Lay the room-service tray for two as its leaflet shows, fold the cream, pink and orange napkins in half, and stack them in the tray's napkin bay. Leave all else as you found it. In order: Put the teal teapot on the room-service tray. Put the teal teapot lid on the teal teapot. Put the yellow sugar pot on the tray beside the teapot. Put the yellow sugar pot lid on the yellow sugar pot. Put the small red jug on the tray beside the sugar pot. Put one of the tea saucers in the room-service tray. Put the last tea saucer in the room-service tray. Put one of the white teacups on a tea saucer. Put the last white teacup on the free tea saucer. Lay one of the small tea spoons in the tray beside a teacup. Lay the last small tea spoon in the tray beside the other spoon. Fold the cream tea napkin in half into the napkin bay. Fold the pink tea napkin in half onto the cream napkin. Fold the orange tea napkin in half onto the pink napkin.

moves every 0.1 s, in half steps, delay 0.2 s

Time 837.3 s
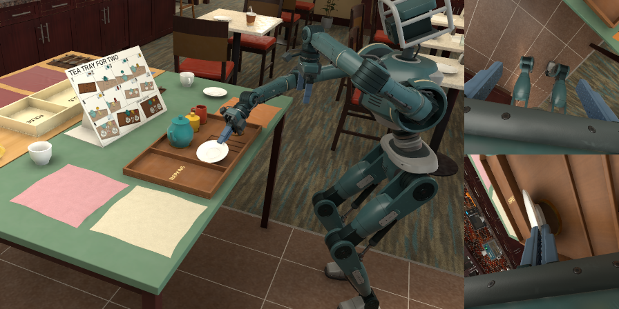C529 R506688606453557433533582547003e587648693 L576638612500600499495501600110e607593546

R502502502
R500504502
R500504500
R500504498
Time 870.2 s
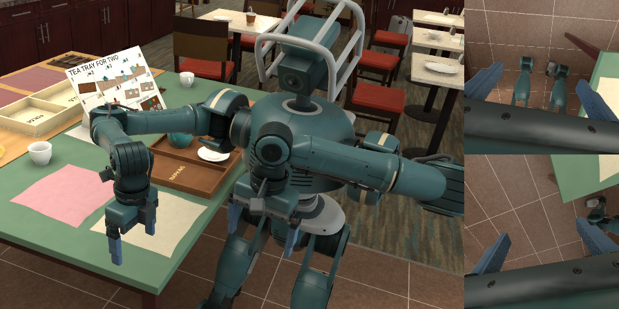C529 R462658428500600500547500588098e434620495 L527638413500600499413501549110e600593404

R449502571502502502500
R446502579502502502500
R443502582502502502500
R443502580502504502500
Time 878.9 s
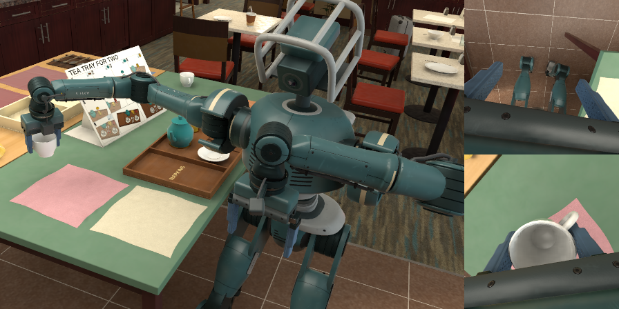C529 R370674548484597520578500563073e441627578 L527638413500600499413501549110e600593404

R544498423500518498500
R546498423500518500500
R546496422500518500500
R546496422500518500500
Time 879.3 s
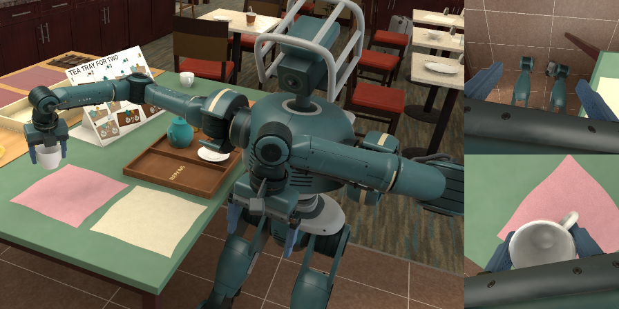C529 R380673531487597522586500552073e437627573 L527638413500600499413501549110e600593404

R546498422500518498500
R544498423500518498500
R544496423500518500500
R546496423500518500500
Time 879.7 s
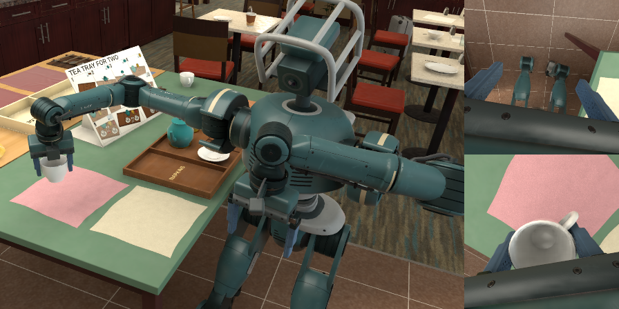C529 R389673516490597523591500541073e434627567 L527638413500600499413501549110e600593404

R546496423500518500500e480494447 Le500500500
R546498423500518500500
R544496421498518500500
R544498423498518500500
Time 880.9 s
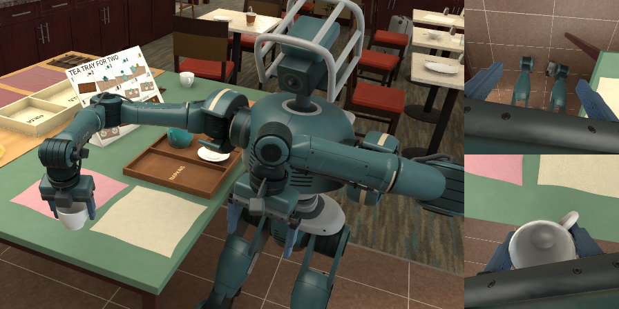C529 R419672465500597526600500500073e425625525 L527638413500600499413501549110e600593404

R544498423500518500500
R543496425500516500500
R540496431500514500500
R534498443498512500500
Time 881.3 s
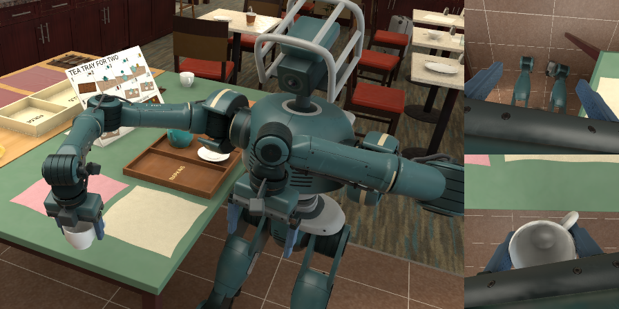C529 R429671448504597525599500486073e428620509 L527638413500600499413501549110e600593404

R527498456498510500500
R518498469500508500500
R512498480
R506500491500502500500
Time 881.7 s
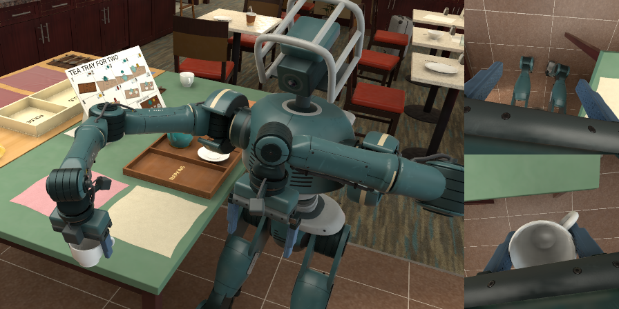C529 R438670434506597524597500476073e434620495 L527638413500600499413501549110e600593404

hold
hold
hold
hold
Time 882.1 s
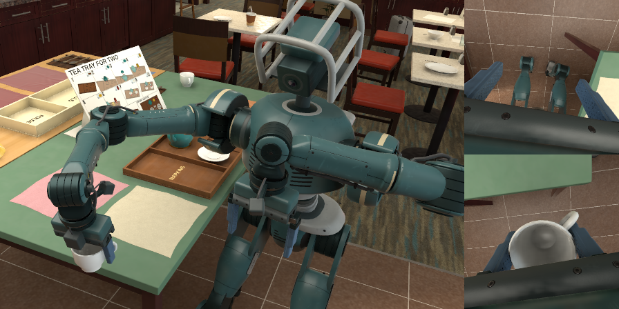C529 R439671432507597524597500475073e435620494 L527638413500600499413501549110e600593404

hold
R500498500
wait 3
B498500500
B493499500
B487498500
B480496500
B473495500
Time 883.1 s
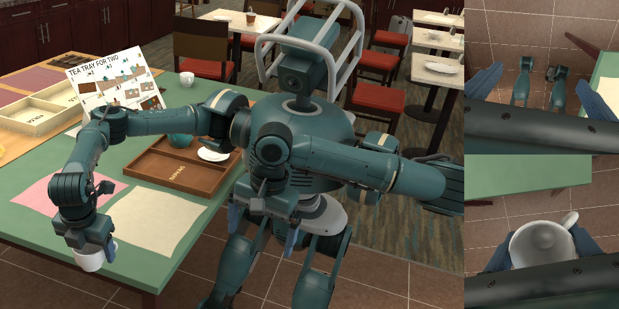C529 R439671433507597524597500475073e435620495 L527638414500600500413501549110e600593406

B466494500
B460494500
B455493500
B451492500
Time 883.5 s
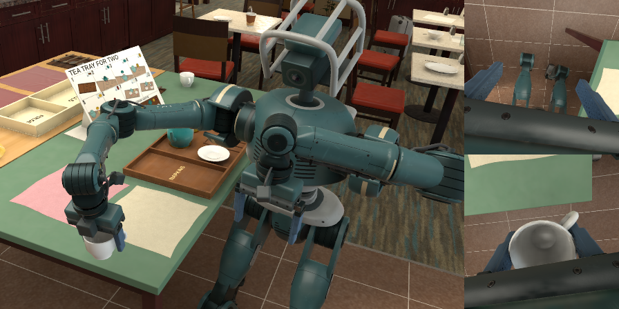C529 R443671444507597524597500475073e439620506 L531638425500600500413501549110e604593416

R500498502 B446490500
B441490501
B438489501
B435489500
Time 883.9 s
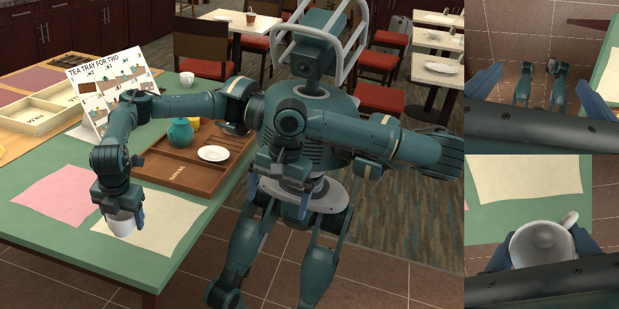C529 R452671468507597524597500475073e449620533 L540638449500600500413501549110e614593443

B433489500
B431488500
B430488500
B429488500
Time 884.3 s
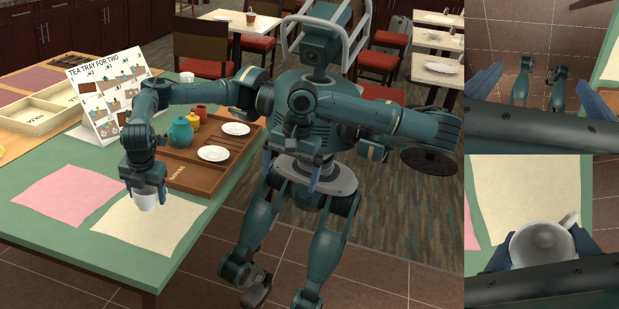C529 R462670496507597524597500475073e459620561 L550638476500600499413501549110e624593471

B430488500
B431488500
B433489501
B436489501
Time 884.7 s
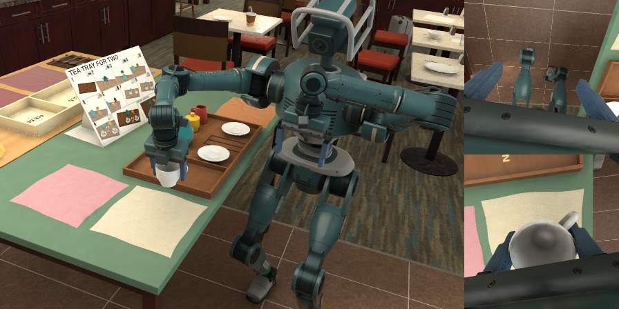C529 R472670522507597524597500475073e467620583 L560638503500600499413501549110e633593494

B439490500
B442490500
B446491500
B451492500
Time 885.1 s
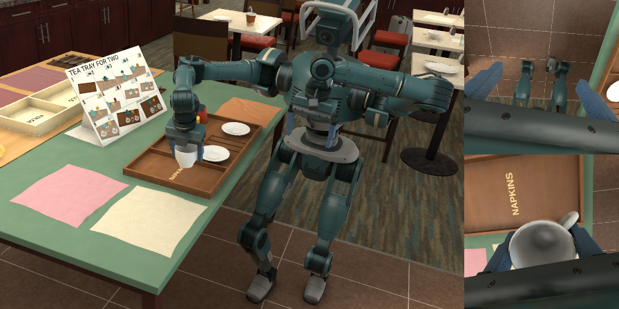C529 R482670549507597524597500475073e477620610 L570638530500600499413501549110e643593521

B456493500
B462493500
B468494500
B474495500
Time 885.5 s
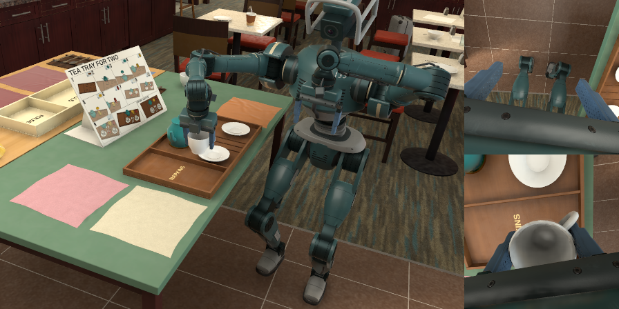C529 R490670572507597524597500475073e486620635 L578638553500600499413501549110e652593546

B481497500
B488498500
B494499500
hold
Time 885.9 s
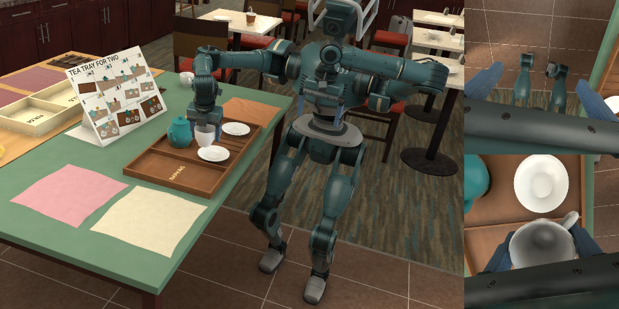C529 R494670582507597524597500475073e489620644 L582638563500600499413501549110e655593554

hold
B498500500
B497500500
B496499500
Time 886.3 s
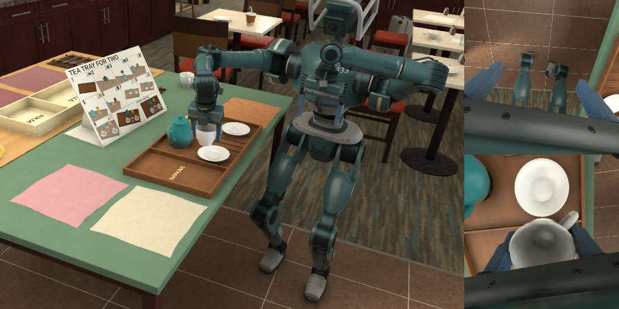C529 R494670582507597524597500475073e490620644 L582638564500600499413501549110e655593555

B495499500
B494499500
B493499500
B493499500
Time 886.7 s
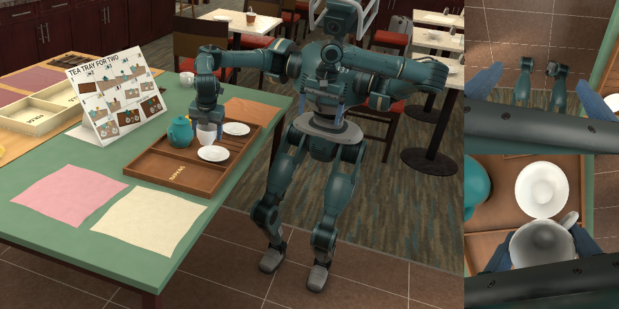C529 R495670584507597524597500475073e490620646 L583638565500600499413501549110e656593557

B492499500
B492498500
B491498500
B491498500
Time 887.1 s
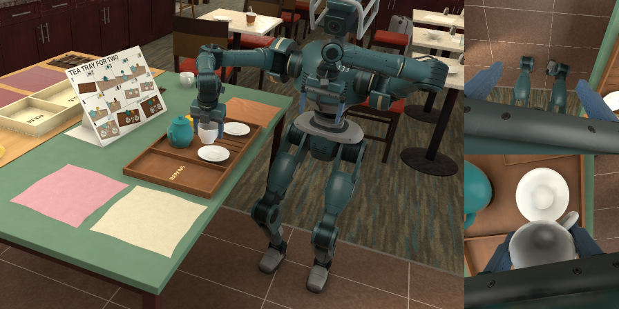C529 R496670587507597524597500475073e492620649 L584638568500600499413501549110e657593560

B490499500
B490499500
B490498500
B490498500
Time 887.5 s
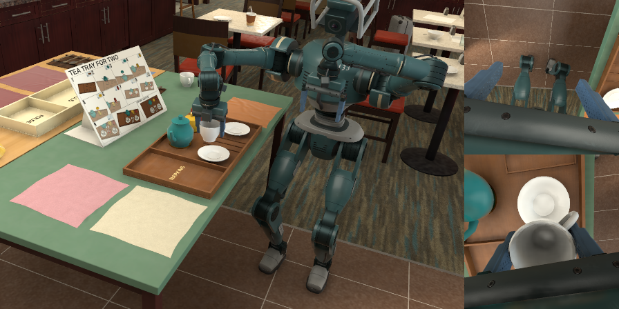C529 R497670591507597524597500475073e493620652 L585638572500600499413501549110e658593563

B490498500
B489498500
B489498501
B490498501
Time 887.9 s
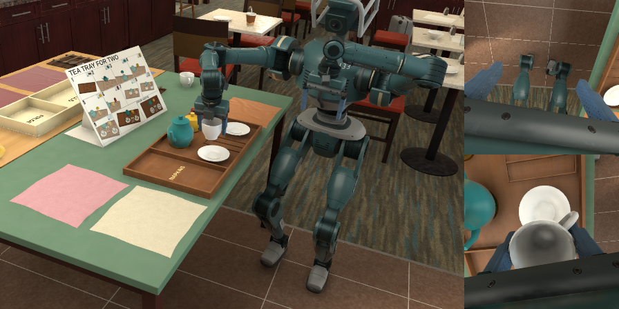C529 R499670595507597524597500475073e494620657 L586638576500600499413501549110e660593567

B490499500
B490499499
B491498500
B491498500
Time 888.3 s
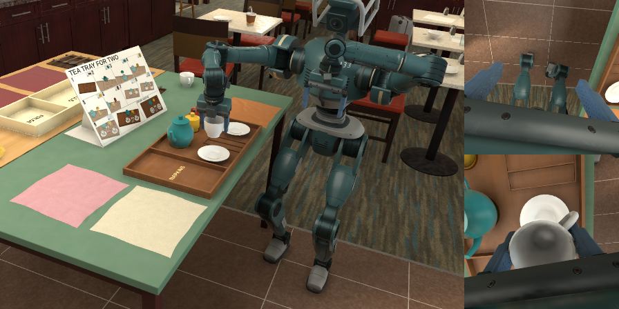C529 R500670599507597524597500475073e496620661 L588638581500600499413501549110e661593572

B492499500
B492499500
B493499500
B494499500
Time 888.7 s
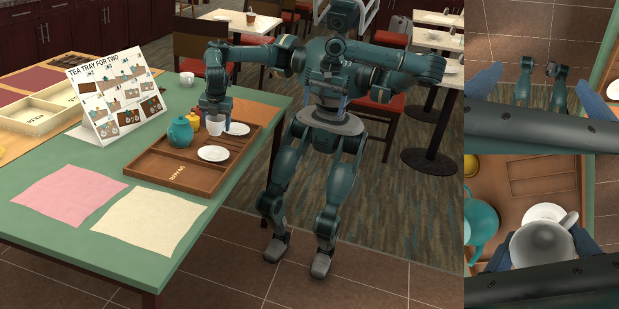C529 R502670604507597524597500475073e498620666 L590638585500600499413501549110e663593576

B495499500
B495499500
B496499500
B497499500
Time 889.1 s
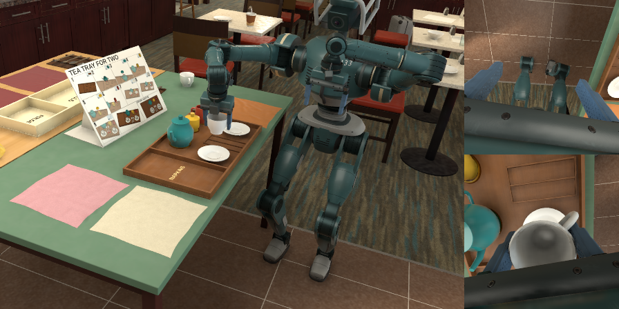C529 R503670606507597524597500475073e498620667 L591638587500600499413501549110e664593578

B498500500
hold
hold
hold
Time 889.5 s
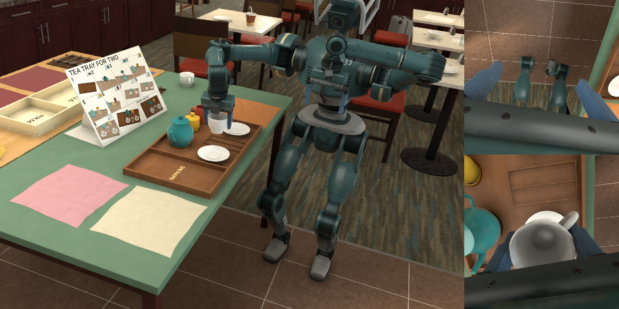C529 R503670607507597524597500475073e499620669 L591638588500600499413501549110e664593580

hold
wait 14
R499504496
R498510491
R494518487
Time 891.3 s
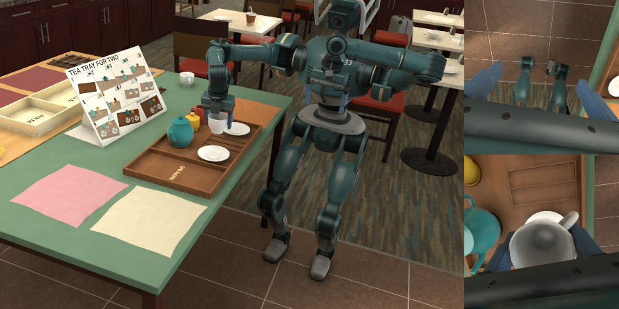C529 R503670607507597524597500475073e499620668 L591638588500600499413501549110e664593580

R493522482
R494530480
R494534480498500502500
R495538485
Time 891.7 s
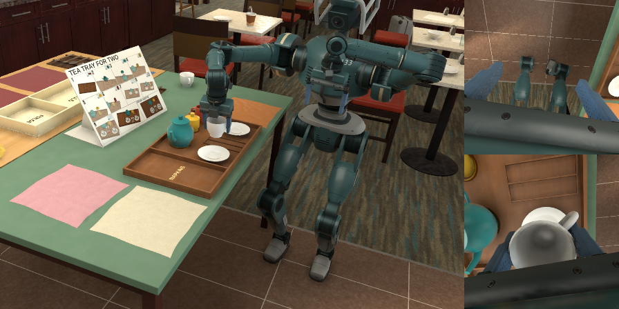C529 R502674604507597524597500475073e500622666 L591638588500600499413501549110e664593580

R498538491
R499538496
R500534498
R500524500
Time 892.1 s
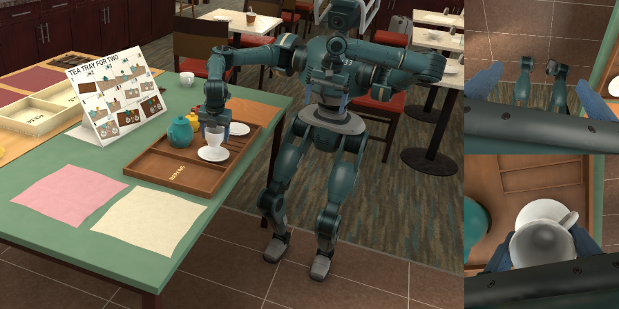C529 R501683601506597524597500475073e502627663 L591638588500600499413501549110e664593580

R500514500
R500508500
hold
hold
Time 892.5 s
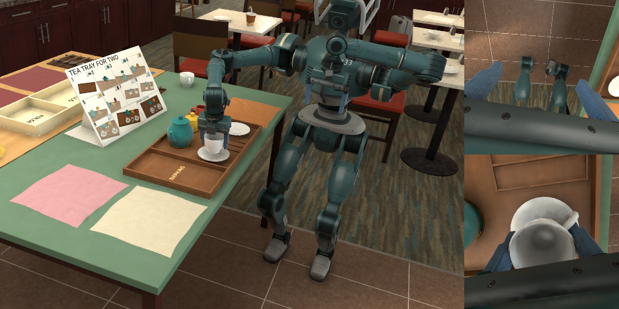C529 R501688601506597523597500475073e502628663 L591638588500600499413501549110e664593580

hold
hold
R500498500
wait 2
R500500500
R500506500
R500510502
R500510502
